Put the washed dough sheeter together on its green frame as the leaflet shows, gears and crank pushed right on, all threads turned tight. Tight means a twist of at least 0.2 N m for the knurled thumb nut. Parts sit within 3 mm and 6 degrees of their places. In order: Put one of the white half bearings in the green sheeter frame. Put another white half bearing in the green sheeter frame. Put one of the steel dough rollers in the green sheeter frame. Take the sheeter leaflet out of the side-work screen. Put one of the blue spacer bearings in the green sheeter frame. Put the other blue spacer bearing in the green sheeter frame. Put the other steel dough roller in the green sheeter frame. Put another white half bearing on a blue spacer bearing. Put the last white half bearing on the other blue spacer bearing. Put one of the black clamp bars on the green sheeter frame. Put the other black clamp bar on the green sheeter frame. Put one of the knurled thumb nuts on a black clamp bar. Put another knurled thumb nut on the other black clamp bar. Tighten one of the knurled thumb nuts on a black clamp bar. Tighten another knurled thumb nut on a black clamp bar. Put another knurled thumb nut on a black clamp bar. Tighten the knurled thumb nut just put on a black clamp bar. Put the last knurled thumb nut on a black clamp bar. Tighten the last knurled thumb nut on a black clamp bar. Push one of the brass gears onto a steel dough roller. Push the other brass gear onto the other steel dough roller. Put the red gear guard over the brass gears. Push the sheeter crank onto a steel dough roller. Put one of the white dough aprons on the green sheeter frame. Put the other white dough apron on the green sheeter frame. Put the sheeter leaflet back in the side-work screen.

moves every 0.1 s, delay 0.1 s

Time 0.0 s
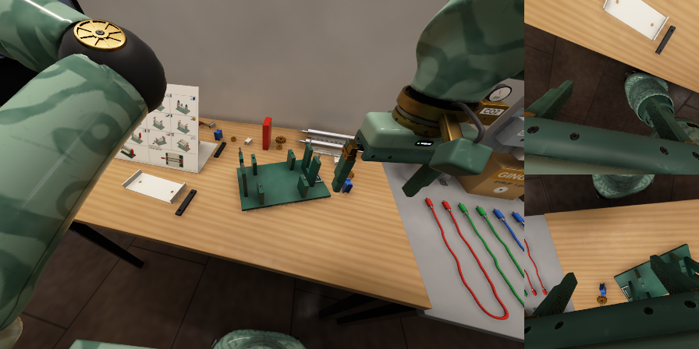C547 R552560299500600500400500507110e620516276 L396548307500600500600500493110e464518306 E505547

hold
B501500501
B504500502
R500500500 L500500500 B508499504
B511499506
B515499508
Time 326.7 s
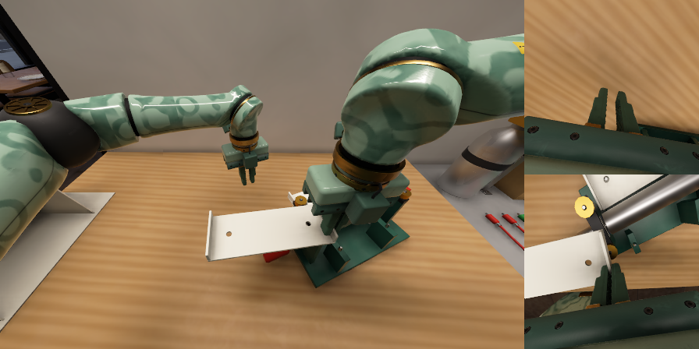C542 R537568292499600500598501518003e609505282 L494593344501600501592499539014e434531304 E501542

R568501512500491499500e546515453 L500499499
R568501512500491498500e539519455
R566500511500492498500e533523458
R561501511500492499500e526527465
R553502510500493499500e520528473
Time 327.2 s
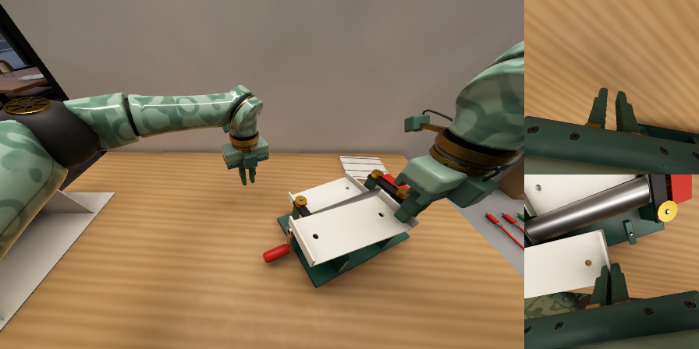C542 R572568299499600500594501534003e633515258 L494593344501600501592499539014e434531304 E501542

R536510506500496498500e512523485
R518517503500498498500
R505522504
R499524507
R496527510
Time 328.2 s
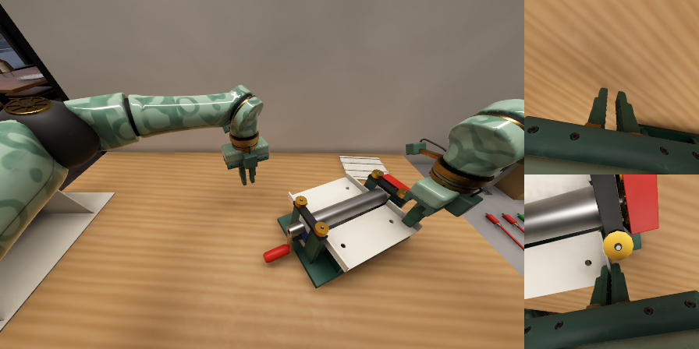C542 R586586307500600500591500541003e638528256 L494593344500600501592499539014e434531304 E501542

hold
hold
R500501500501500501500
R501503500501500502500
R501504500
R500504500
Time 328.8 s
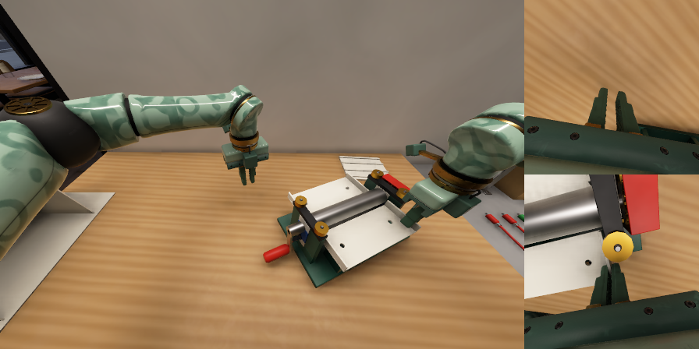C542 R586587307499600501591500541003e638529255 L494593344500600501592499539014e434531304 E501542

R500504499
R500504499
R500506499
R499506500
R499504500
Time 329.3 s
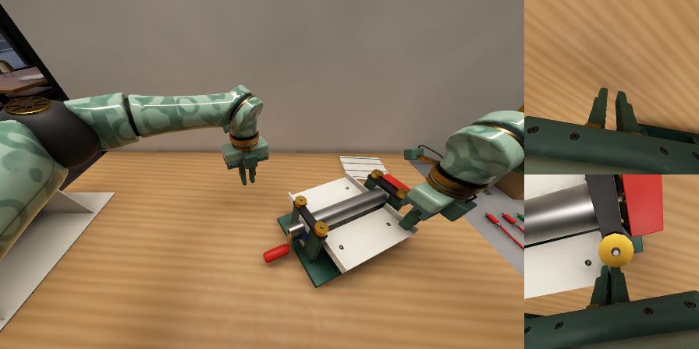C542 R587590307499600501591501541003e638530255 L494593344500600501592499539014e434531304 E501542

hold
R500500499
hold
R500500499501500500511 L499499499
L495494494500499500500
R500500499500500500500 L488487488500498500500
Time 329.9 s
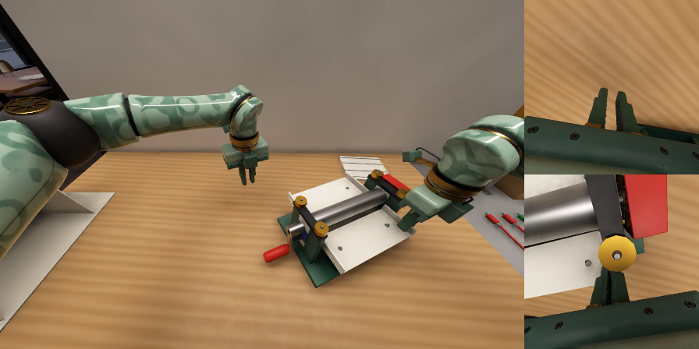C542 R587591307499600502591501541011e638530255 L494593344500600501592499539014e433531304 E501542

L477476478500497500500
R499498500 L468466469500496500500
R499491500 L463461463499495500500
R500482500 L461459461499494500500
R501470500 L461458461499494501500
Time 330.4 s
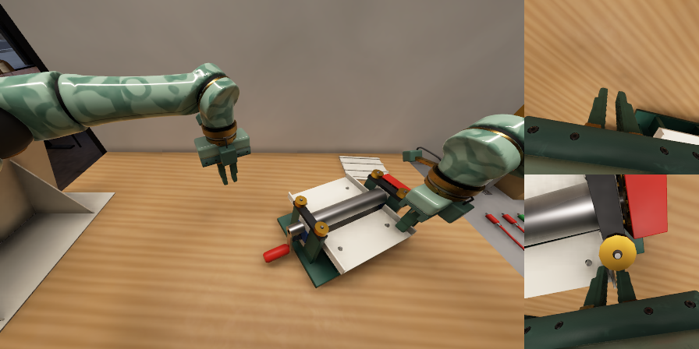C542 R586590307498600502591501541014e638530255 L481579332501600501589499545014e417523298 E501542

R500460500e497483498 L460458461499495501500
R500456499 L460459460499495501500
R500457500 L460459461499494500500
R500466500 L461458461498494500500
R500476500 L461458461498495501500
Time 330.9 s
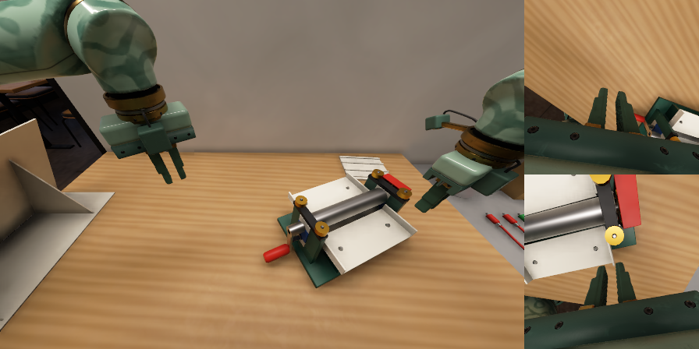C542 R587570307498600502591501541014e637522254 L460557311501600502584498554014e395512280 E501542

R500487500 L462460462499495501500
L465463465499495501500
L474472474499496500500
L484482483
L493492492499499501500
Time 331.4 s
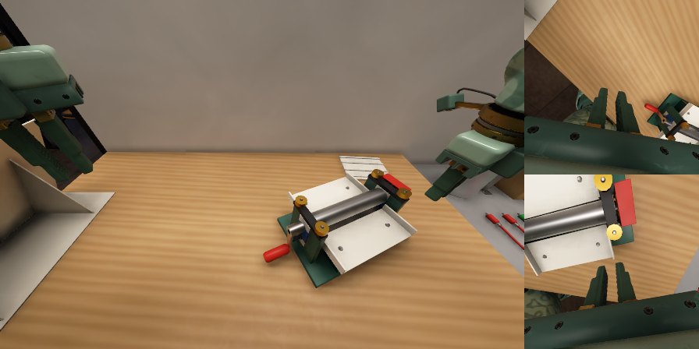C542 R587563307498600502591501541014e636520254 L442538293501600502579498561014e382508261 E501542

L498497497
hold
hold
hold
B500501506
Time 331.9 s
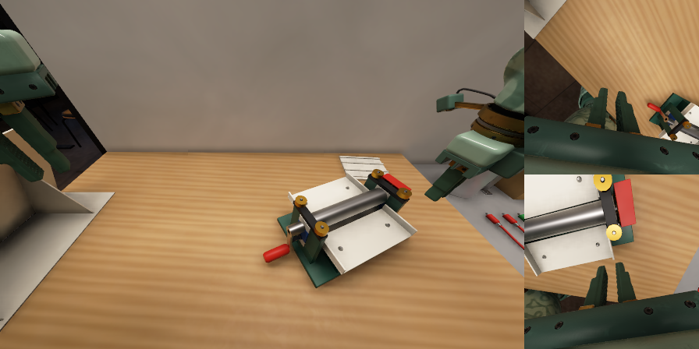C542 R587563307498600501591501541014e636520254 L440536291500600501578499562014e382508258 E501542

B500502516
B501503528
R499499499 B501505539
B501506549
B502507558
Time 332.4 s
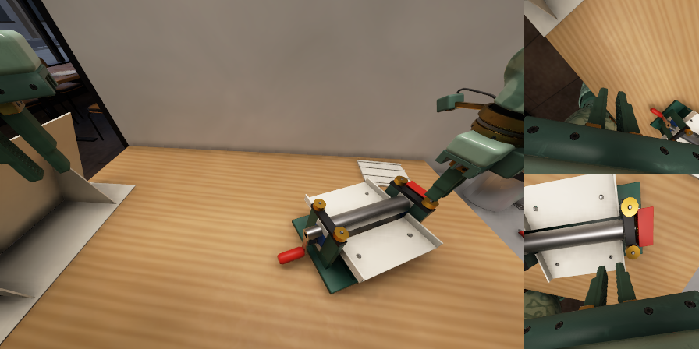C542 R587563307498600501591501541014e637520252 L440536291500600501578500562014e383508260 E501542

B502508566
B501509573
B501510577
B502511579
B502510580
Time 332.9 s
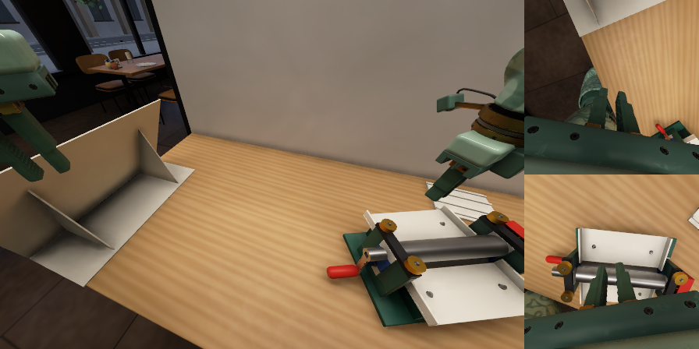C542 R587563307498600501591501541014e636520254 L440536291500600501578500562014e382508258 E501542

B502510579
B502510576
B501509571
B501508564
B501507556
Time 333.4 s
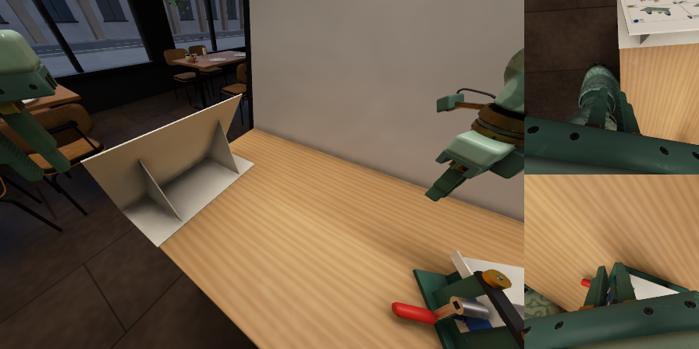C542 R587563307499600501591501541014e638520251 L441536291500600501578499562014e384508261 E501542

B501506547
B501505537
B501503525
B501501513
hold
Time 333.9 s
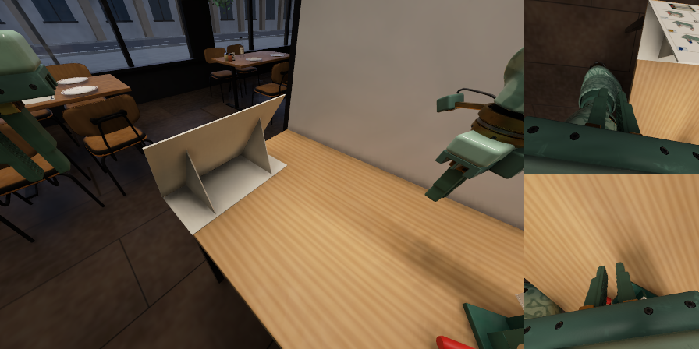C542 R587563307499600501591501541014e637520253 L441536291500600501578499562014e382508259 E501542

hold
hold
R498499500500500500509
R491497504501503501500
R482495509502507502500
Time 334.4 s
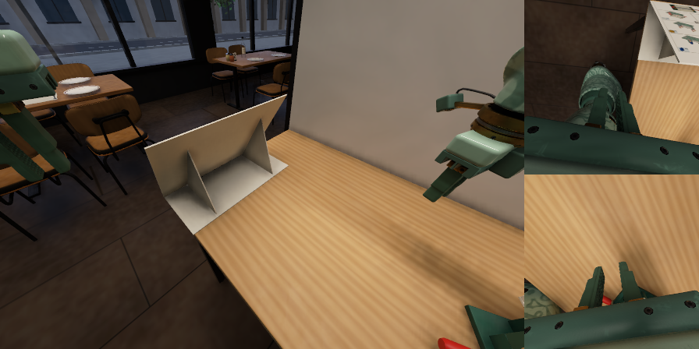C542 R586563308498600502592501540023e636520254 L440536291500600501578499562014e382508258 E501542

R465491517503512504500
R451487524504517506500
R442484528505520508500
R439483530505522509500
R438483530505522510500e466486535
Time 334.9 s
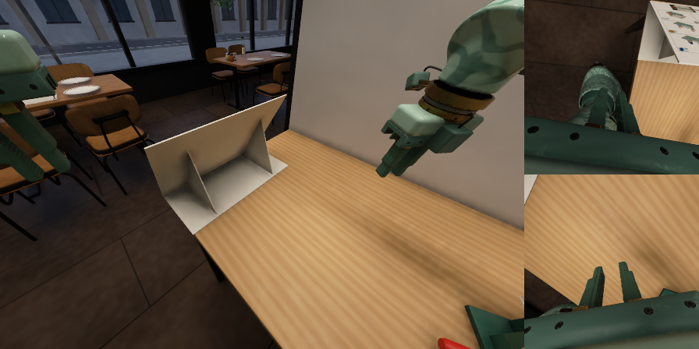C542 R563557318490599509599508514023e627514268 L441536291500600501578500562014e382508258 E501542

R438483530505521510500
R438482530504521511500
R438483531503521512500
R439483531503521512500
R438482530503521512500
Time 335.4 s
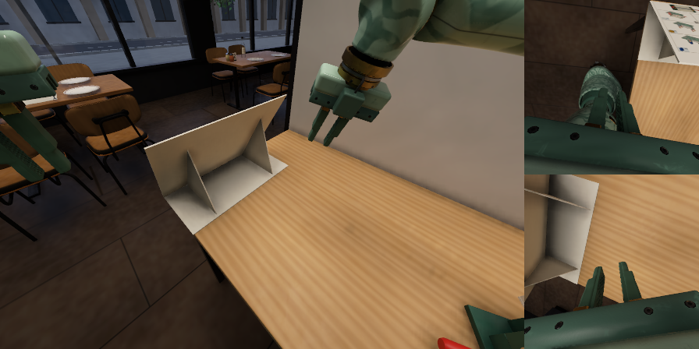C542 R530549334478596520594526476023e607508286 L441536291500600501578500562014e382508258 E501542

R438481530503521512500
R439482530502520513500
R442483529502519513500
R447485527501517512500
R458494522501512510500
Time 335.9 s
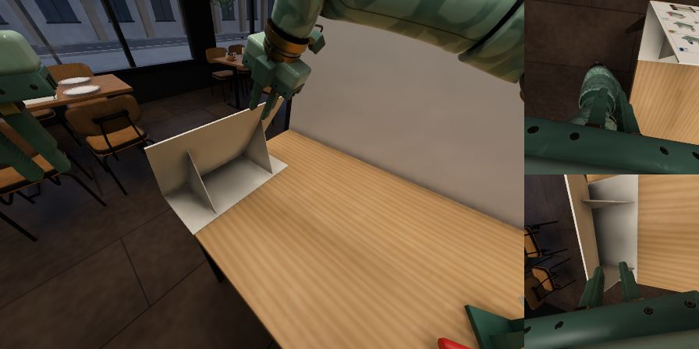C542 R499540349468590531572544446023e580507296 L441536291500600501578500562014e382508258 E501542

R472503516501507506500
R487505510501504503500
hold
hold
hold
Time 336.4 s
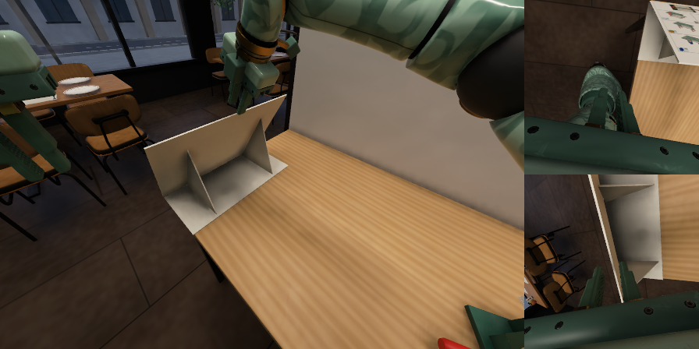C542 R488540355464587534562549439023e567510299 L441536291500600501578500562014e382508258 E501542

R498506498501499501500
R495513498
R493516500500499501500
R492516504
R494514505
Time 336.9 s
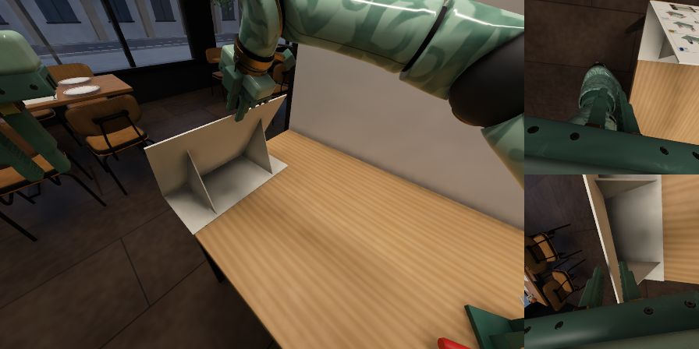C542 R486546355463586534562550440023e568512300 L440536291500600501578499562014e382508258 E501542

R496511504
R498506502
hold
hold
R500500499501500500477
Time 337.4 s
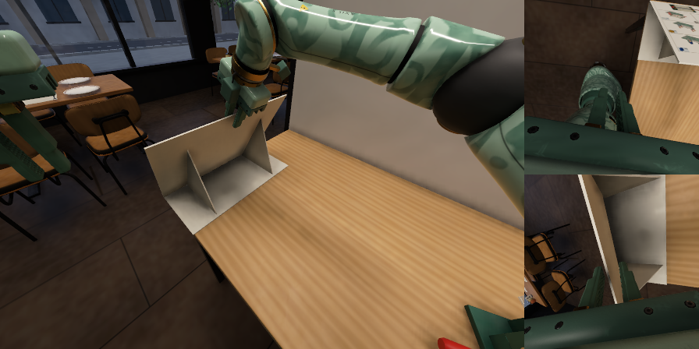C542 R484550357463586534562550440023e566515301 L441536291500600501578499562014e382508258 E501542

hold
R500499499500500500500
hold
R500500500
hold
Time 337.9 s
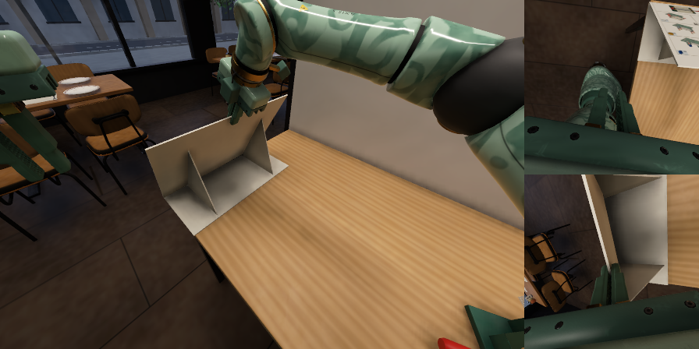C542 R484550357463586534562551440003e566515301 L441537291500600501578499562014e382508258 E501542

hold
hold
R500491499
R501482499
R502472498
R506468494
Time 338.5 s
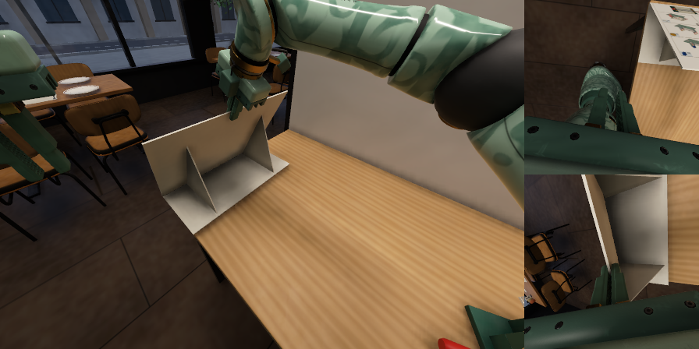C542 R484546356463587533563550440003e565514300 L441536291500600501578500562014e382508258 E501542

R517476483
R530488472
R542496462
R548499456499498501500
R550500460498490498500
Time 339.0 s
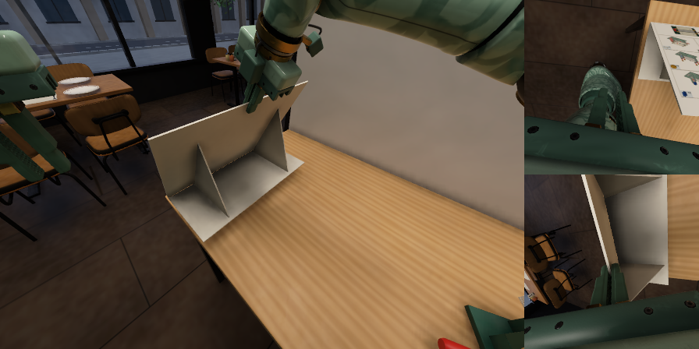C542 R499538344463586535563551441003e580508296 L440536291500600501578499562014e382508258 E501542

R551500468498481495500
R554500479498470493500
R555501488497461492500
R555501498497457493500
R553500506498457496500
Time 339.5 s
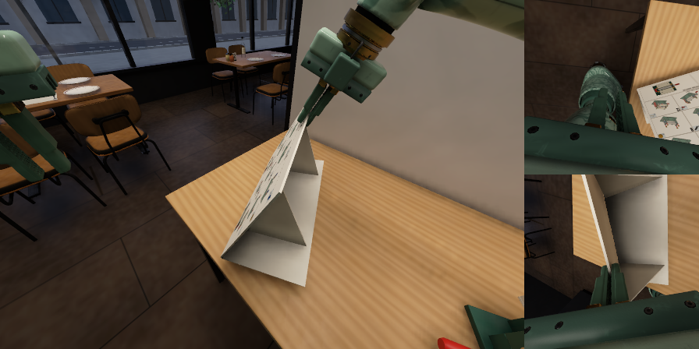C542 R524538332461591515586542472003e604511288 L440536291500600501578499562014e381508258 E501542

R548499515498460500500
R544499522497464502500
R538499524498468503500
R529499520499475503500
R523499515500482503500
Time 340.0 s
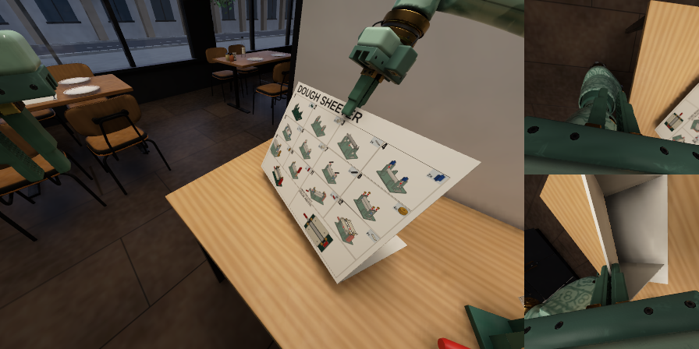C542 R550538341462590479582543539003e602509289 L441536291500600501578500562014e382508258 E501542

R520499513499485503500
R520499513498485503500
R517500512499486503500
R511504509501490503500
R508510505500493502500e479509509 Le501500500
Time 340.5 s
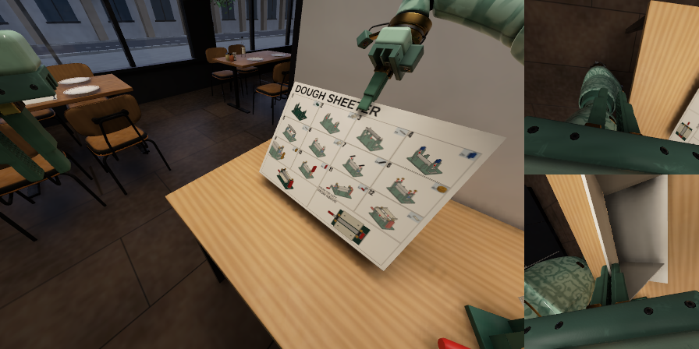C542 R559539348464587467565549558003e585509295 L441537291500600501578500562014e382508258 E501542

R507512502499495501500e482508507 Le501500500
R504513502500497500500e494506504
R501513501e506503499
R500508498e508499499
hold
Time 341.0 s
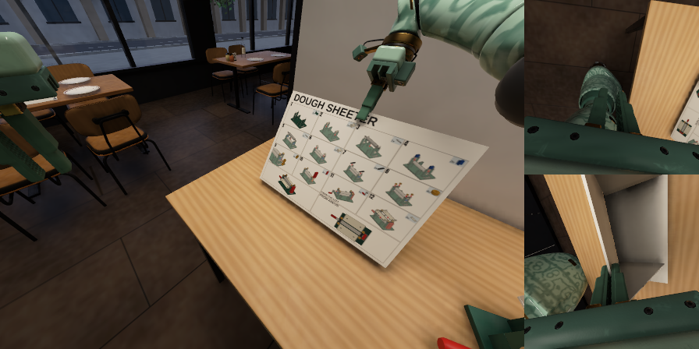C542 R561546350465587465561549562003e580512298 L440537291500600501578500562014e382508259 E501542

hold
R499499498
hold
R500499499499500501500
hold
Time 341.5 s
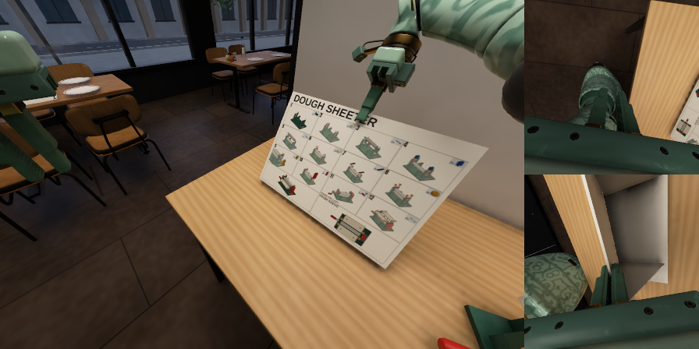C542 R561546350465587465561549562003e581512298 L440537291500600501578500562014e382508258 E501542

hold
hold
hold
hold
R499499498
R498499497
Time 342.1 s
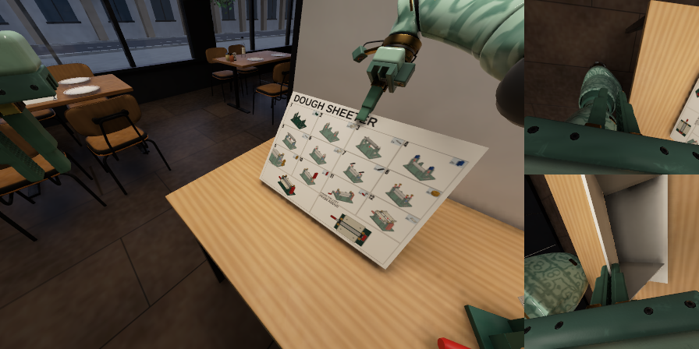C542 R561546350465587465561550562003e580512298 L440537291500600501578500562014e382508259 E501542

hold
hold
hold
R500500499
R501502499
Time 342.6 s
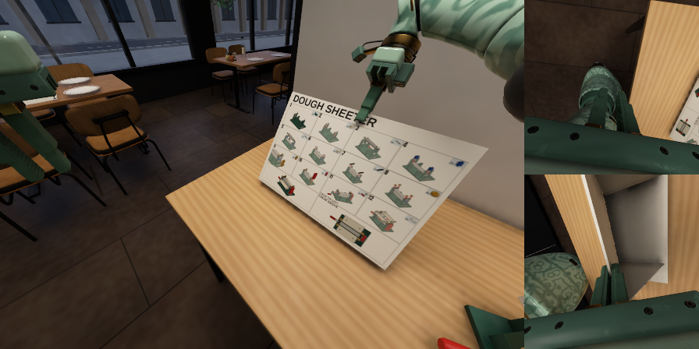C542 R561546350465587465561550562003e581512298 L440537291500600501578500562014e382508259 E501542

R501505498
R501507498499500500500
R501506498
R500504498499499500500
hold
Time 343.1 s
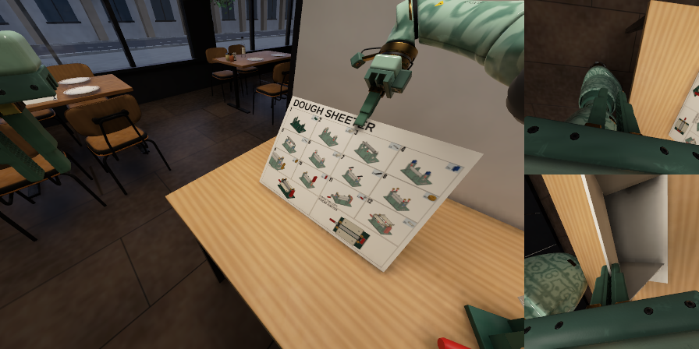C542 R561549350465586464561550562003e583513298 L440537291500600501578500562014e382508259 E501542

R500500498499500500500
hold
hold
R500500498500500499515 L500499499500500500540
L500499499500500500540
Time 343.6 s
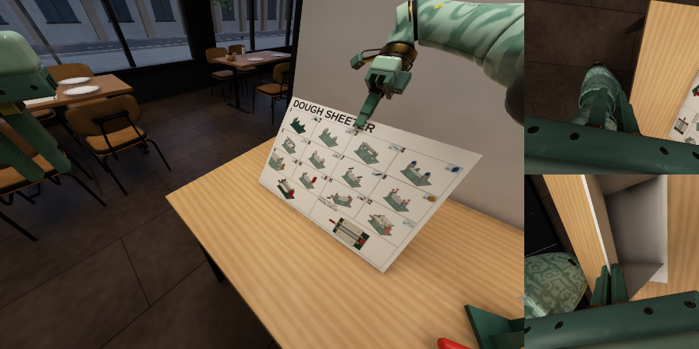C542 R561550350465586464560551562004e583513298 L440537291500600501578500562014e382508259 E501542

R500500499 L500500499500500500540
L500500499500500500516
hold
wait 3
R501499499
R506495496
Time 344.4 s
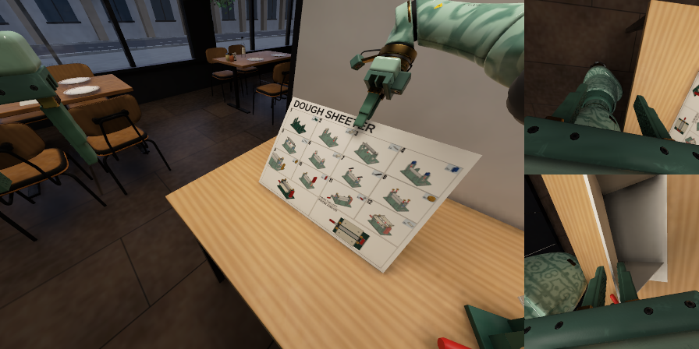C542 R561550350465586464561550561018e583513298 L440537291500600500578500562070e382508259 E501542

R513491493
R521485490
R526482487501500499500e521490489
R526479486505500495500e530485481
R523479485510499490500e535479473
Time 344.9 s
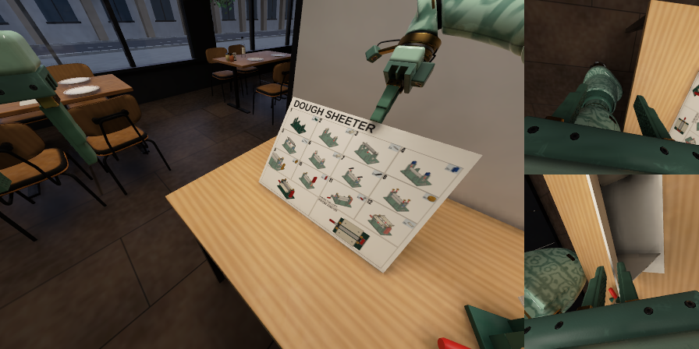C542 R569544346466587464561549562018e590508294 L440536291500600500578500562070e382508258 E501542

R519476484517499484500 L500499499
R516477484521500480540
R512479487519500482540
R508485491513500486540
R504492495507500493517
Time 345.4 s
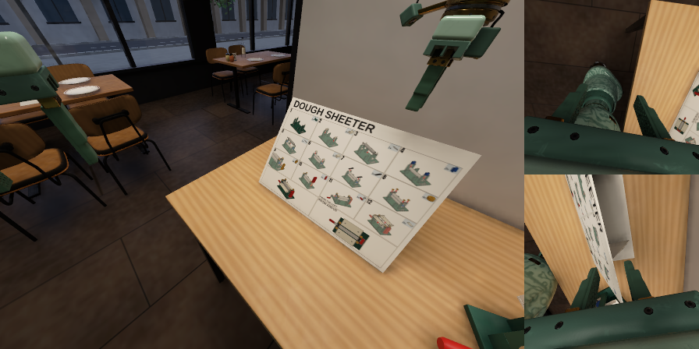C542 R580533339492599492569511571053e608498277 L440537291500600500578500562070e382508259 E501542

hold
hold
hold
hold
hold
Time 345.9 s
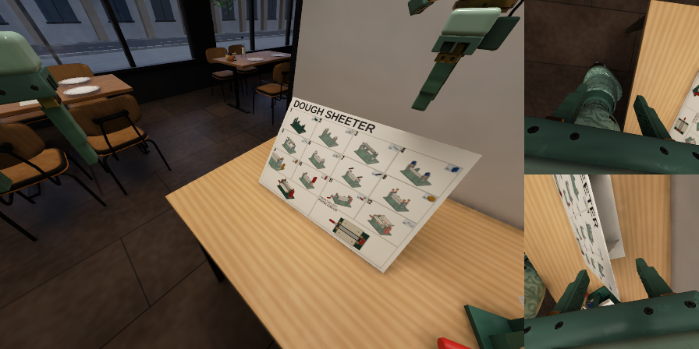C542 R581531337498600498570502571070e609496274 L440537291500600500578500562070e382508259 E501542

hold
hold
R500500500500500499500
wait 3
E494499
R500499500 E475495
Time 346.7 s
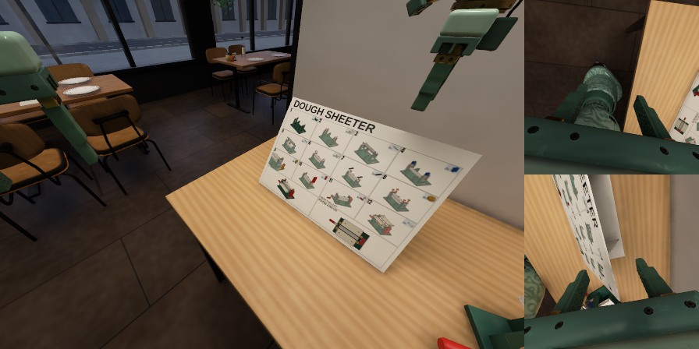C542 R581532338499600498570502571070e609496274 L440537291500600500578500562070e382508259 E501542

E445491
E413485
E383480
E360476
E346474
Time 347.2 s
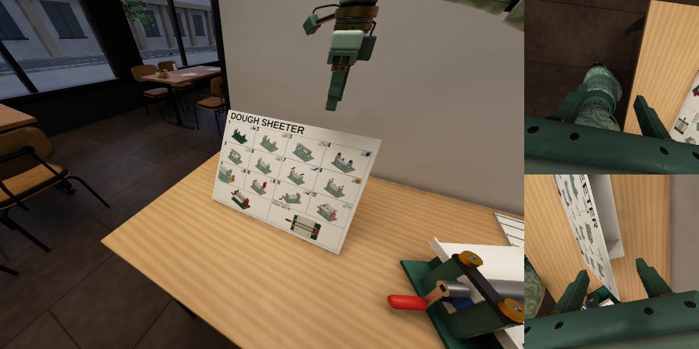C539 R544532355500600498545502589070e591497304 L425538268500600501556500583070e379509219 E483539

E341473
E347474
E362477
E386481
E418486
